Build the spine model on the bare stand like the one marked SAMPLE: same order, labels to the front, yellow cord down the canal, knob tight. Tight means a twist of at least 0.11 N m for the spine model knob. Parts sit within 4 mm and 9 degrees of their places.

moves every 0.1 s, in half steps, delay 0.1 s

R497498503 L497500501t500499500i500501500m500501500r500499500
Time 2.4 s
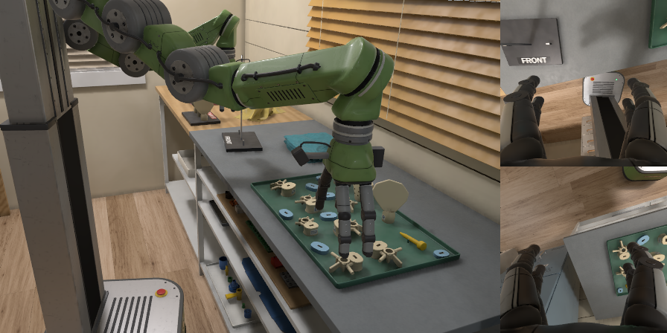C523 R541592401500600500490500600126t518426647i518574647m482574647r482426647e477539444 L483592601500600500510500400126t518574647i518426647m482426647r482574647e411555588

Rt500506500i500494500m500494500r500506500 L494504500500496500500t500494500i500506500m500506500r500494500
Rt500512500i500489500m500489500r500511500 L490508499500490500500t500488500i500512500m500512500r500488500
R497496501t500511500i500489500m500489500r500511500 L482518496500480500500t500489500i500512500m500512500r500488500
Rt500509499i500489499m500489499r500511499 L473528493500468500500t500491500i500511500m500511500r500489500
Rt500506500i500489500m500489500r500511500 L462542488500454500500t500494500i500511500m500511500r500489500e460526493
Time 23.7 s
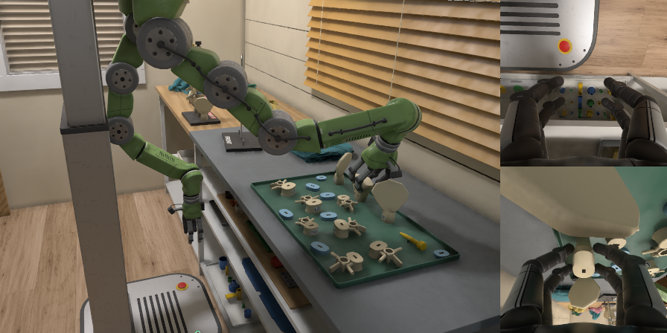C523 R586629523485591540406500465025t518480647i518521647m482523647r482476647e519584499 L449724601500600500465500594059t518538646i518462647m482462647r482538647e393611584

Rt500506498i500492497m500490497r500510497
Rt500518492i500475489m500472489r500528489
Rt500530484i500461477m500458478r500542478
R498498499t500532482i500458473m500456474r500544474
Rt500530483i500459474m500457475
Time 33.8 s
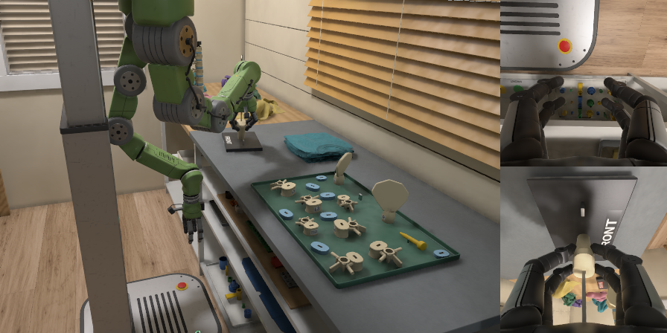C523 R495626644492589545401500483018t519483646i518517645m482521646r482479646e472589546 L449724601500600500465500594059t518538646i518462647m482462647r482538647e393611584

Rt500499500i500500501m500500501r500500501
Rt500499500i500501500m500501500r500499500
Rt500499500i500502500m500502500r500499500
Rt500499499i500502499m500502499r500499499
Rt500494500i500507500m500505500r500496500
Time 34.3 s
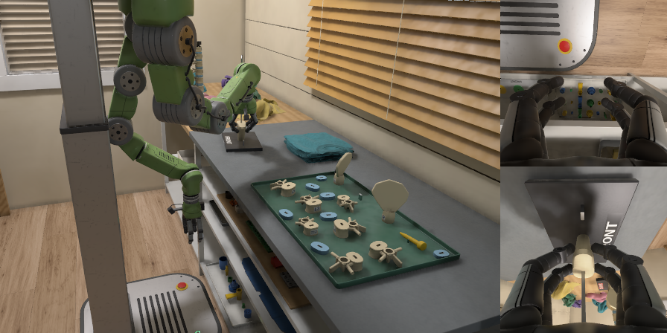C523 R495627644492589545401500483023t519481646i518519646m482523647r482476647e472589546 L449724601500600500465500594059t518538646i518462647m482462647r482538647e393611584

Rt500491501i500508501m500507500r500493500
Ri500507501m500505500r500494500
Ri500505500m500502500r500498500
hold
hold
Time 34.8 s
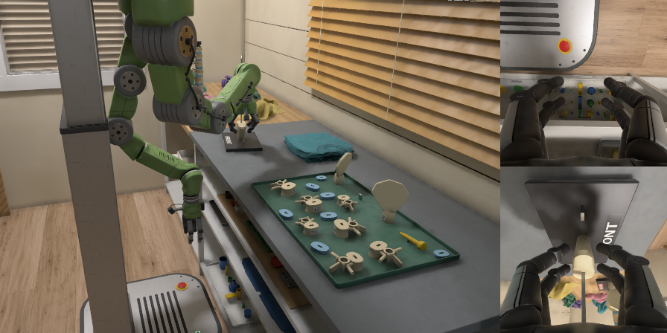C523 R495627644492589545401500483040t519472647i518528646m482529646r482470646e472589546 L449724601500600500465500594059t518538646i518462647m482462646r482538647e393611584

Ri500501500
hold
R499492494
R500482488
R504470476
R505458458e499494476 Le500500500
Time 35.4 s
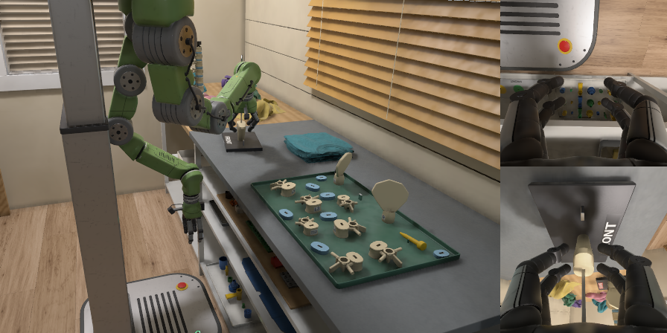C523 R495624642492589545401500483041t519472647i518529646m482529646r482471646e472589545 L449724601500600500465500594059t518538646i518462647m482462647r482538647e393611584

R512454437500504500500
R522452419498508499500
R536458407497514498500t500505500i500496500m500496500r500505500
R551466402497522498500
R567472400495532497500t500505500m500496500r500505500
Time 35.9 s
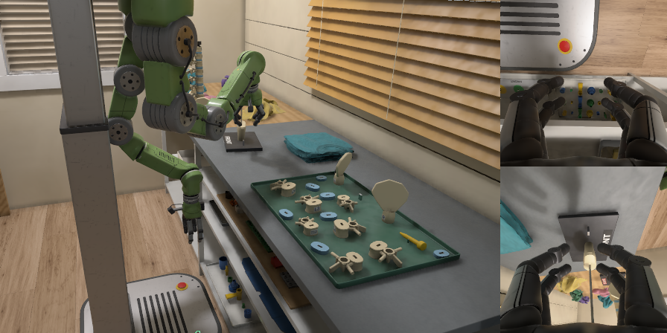C523 R504613621499589545400501494036t519475647i518527646m482527646r482474646e471590532 L449724601500600500465500594059t518538646i518462647m482462646r482538647e393611584

R577476400492540497500t500503500i500496500m500496500r500504500
R579478399492544497500t500503499m500496499r500504499
R581482397492546495500t500511497i500485496m500485496r500515496
R581484397492548495500t500501500i500500501m500499500r500501500
R579484396492550495500t500498501i500501501
